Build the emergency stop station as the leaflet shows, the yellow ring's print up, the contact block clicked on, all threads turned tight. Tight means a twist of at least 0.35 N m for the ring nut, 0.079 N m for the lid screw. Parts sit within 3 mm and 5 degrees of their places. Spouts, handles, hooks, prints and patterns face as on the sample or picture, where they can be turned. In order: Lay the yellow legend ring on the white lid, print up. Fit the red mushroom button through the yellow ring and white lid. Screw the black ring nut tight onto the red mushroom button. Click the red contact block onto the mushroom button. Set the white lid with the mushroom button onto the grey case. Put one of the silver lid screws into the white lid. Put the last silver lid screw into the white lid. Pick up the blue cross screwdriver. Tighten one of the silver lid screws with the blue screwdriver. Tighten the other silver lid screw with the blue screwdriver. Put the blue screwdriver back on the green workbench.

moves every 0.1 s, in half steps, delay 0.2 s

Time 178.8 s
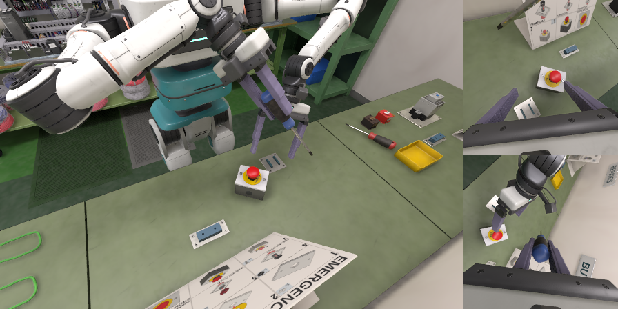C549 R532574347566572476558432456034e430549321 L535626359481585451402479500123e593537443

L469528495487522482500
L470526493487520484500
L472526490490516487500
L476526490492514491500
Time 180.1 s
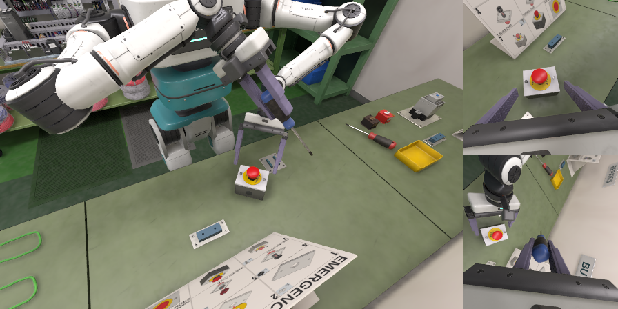C549 R532574347566572476558432456034e430549321 L524638356484581443404500527123e591550431

L495536485
L495544483e492544487
L495540485e493550495
L496534487
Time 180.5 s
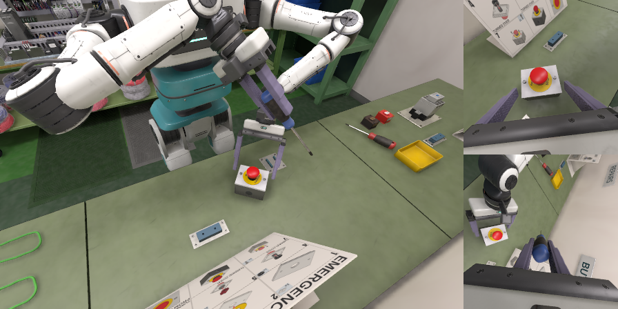C549 R532574347566572476558432456034e430549321 L523646353484581443404500527123e589557429

L498526490
L499518492
hold
L500502498
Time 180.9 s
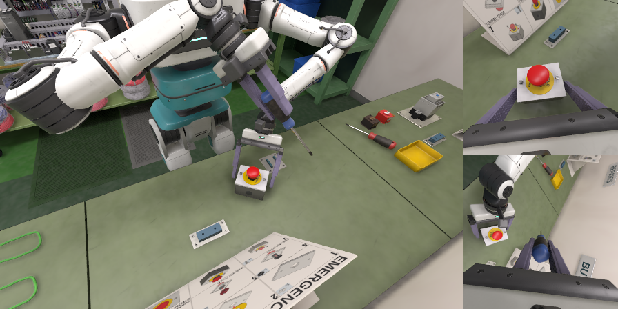C549 R532574347566572476558432456034e430549321 L522652351484581443404500527123e588563428

hold
L500500500500500500460
L500500500500500500460
L500500500500500500460
hold
L500500500500500500460
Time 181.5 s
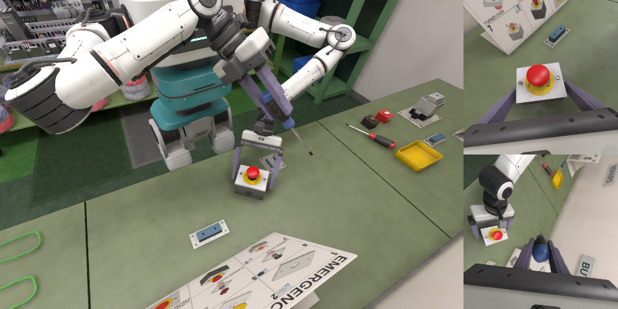C549 R532574347566572476558432456034e430549321 L522652350484581443404500527115e588564427

L500500500500500500490
L500500500500500500490
L500500500500500500490
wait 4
R496504501501498504500
R492508501502498510500
R486512502502498514500
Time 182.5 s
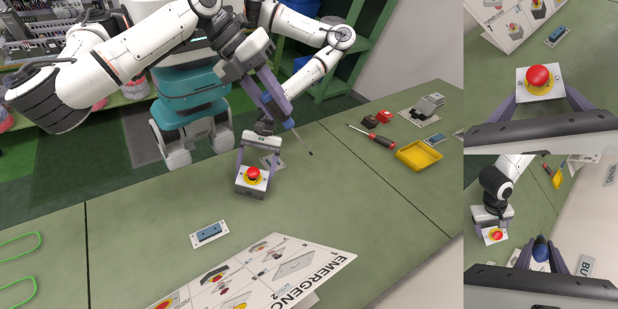C549 R532574347565572476559432456034e430549321 L522652350484581443404500527101e588564427

R481518505503496520500
R477524506504494526500
R474526504505492530500
R474528504505492532500
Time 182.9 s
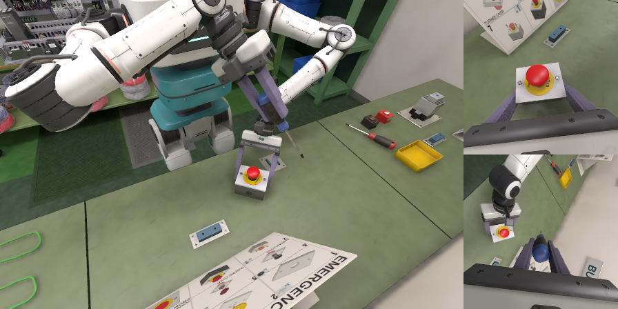C549 R528577348556580480568441456034e432547321 L522652350484581443404500527101e588564427

R473530506507490531500
R473530506507490533500
R473530506507490533500
R473530506509490531500
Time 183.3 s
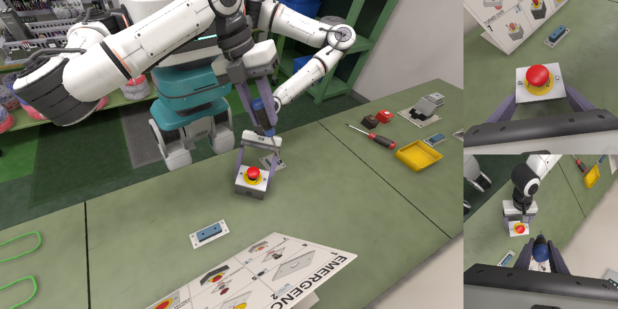C549 R522584349537592487583461459034e437545323 L522652350484581443404500527101e588564427

R473532506509490529500
R475532506506492525500e515492506
R479532506506492521500e513486506
R482532503505494517500e507494503
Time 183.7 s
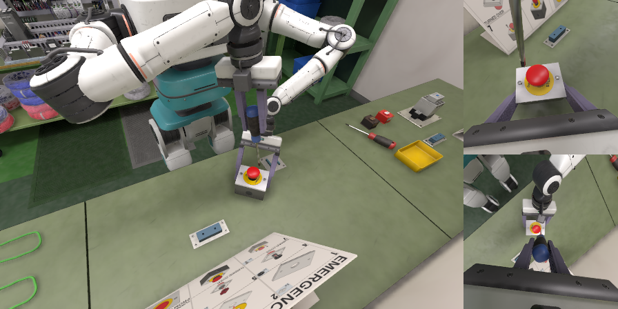C549 R516591351515599495592485464034e441545324 L522652350484581443404500527101e588564427

R484532503505496515500
R488528502504496512500
R492522503503498508500
R496512501
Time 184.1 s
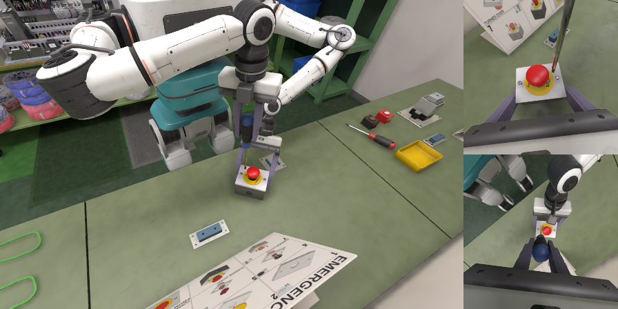C549 R513598351502600499595498468034e443545325 L522652350484581443404500527101e588564427

hold
hold
hold
R502500500500456500500
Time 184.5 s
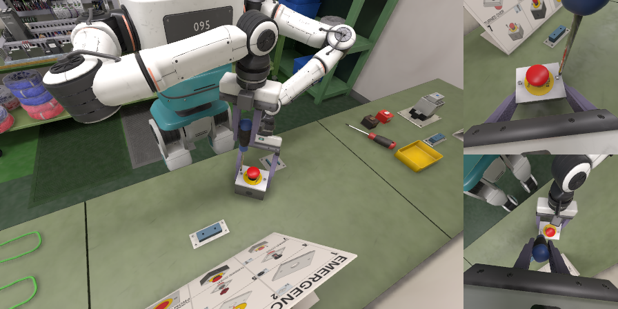C549 R512600352499600500595501469034e443546325 L522652350484581443404500527101e588564427

R502500500500412500500
R502500500500398500500
R500500500500398500500e496480501
R500500500502398500500
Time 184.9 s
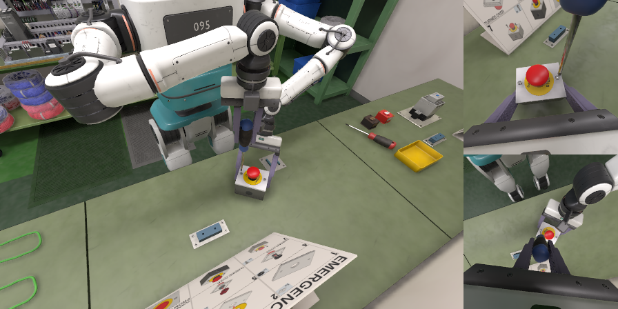C549 R512600351500600500598500520034e444547325 L522652350484581443404500527101e588564427

R502498500502398500500
R502500500500396500500
R502500502500396500500
R500498502500396500500
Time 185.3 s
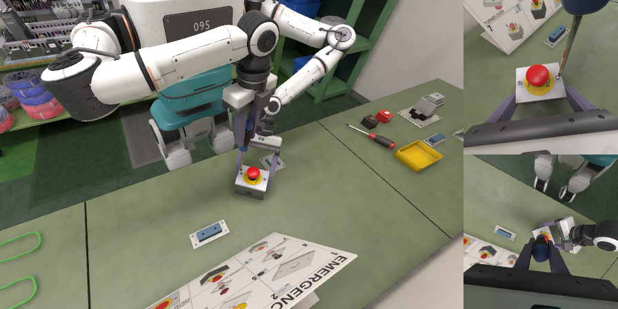C549 R512600351500600501556500583034e443545325 L522652350484581443404500527101e588564427

R500500502500404500500
R502508500500440500500
R502516498
R502518498
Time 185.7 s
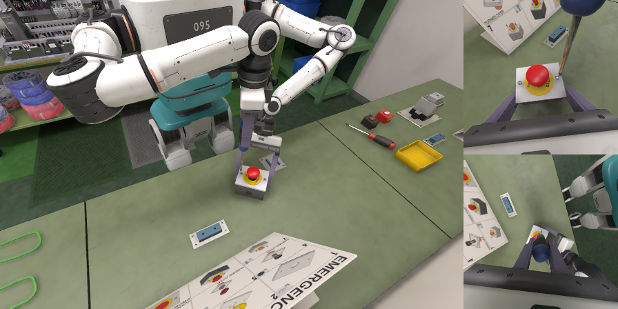C549 R513601352499600500495500600034e444547325 L522652350484581443404500527101e588564427

R500516500500508500500
R500510500500546500500
R498506500500586500500
R498506498500606500500
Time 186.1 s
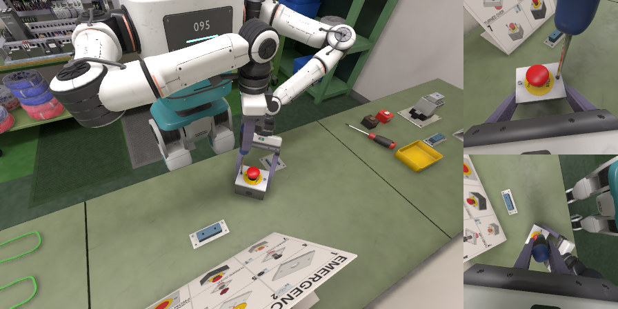C549 R513603351500600500508500600034e444548325 L522652350484581443404500527101e588564427

R498506498500610500500
R498506500500610500500e496494499
R498506500500610500500
R500506500500612500500
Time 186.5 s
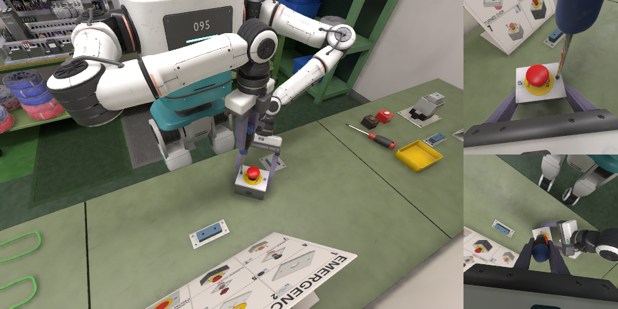C549 R513603351500600500577500564034e443547324 L522652350484581443404500527101e588564427

R500506500500612500500
R500506500500610500500
R498506500500610500500
R498506500500612500500
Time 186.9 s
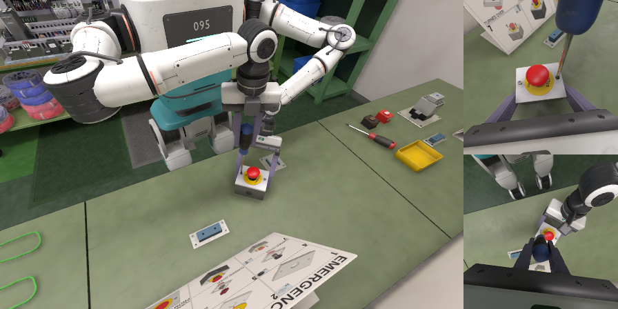C549 R512603351499600500599501487034e443546325 L522652350484581443404500527101e588564427

R498506500500612500500e494488499
R500506502500610500500
R500506502500610500500
R500506502500610500500
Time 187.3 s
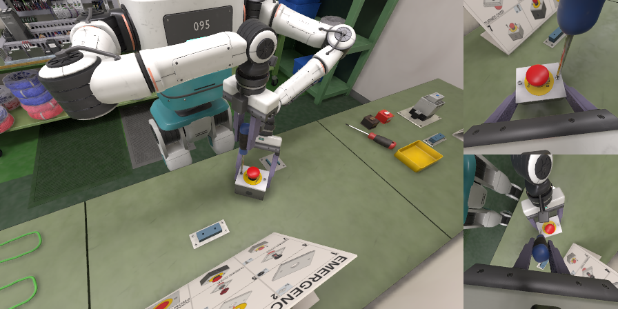C549 R512603352500600500557500418034e443544325 L522652350484581443404500527101e588564427

R500506502500610500500
R500506502498612500500
R500506500498612500500
R500506500500610500500
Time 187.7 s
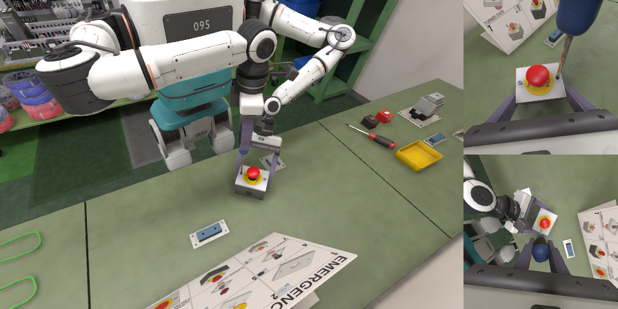C549 R512603352499600500479500402034e443542325 L522652350484581443404500527101e588564427

R500506500500610500500
R502506500498612500500
R502506500498612500500
R502506498500610500500
